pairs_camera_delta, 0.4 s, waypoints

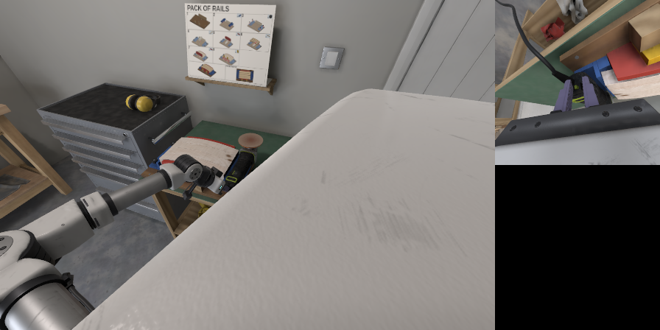R -93 86 752, 35 34 87, -76 -45 48, 19. Base. Head -52 42. Camera 666, 0 -74 -67

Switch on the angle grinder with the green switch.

position x=+2 y=+2 z=-7 rotation rx=+0.3 ry=+0.2 rz=-0.2 grip=+6 | base forward=+0 left=+0 turn_left=+0.0
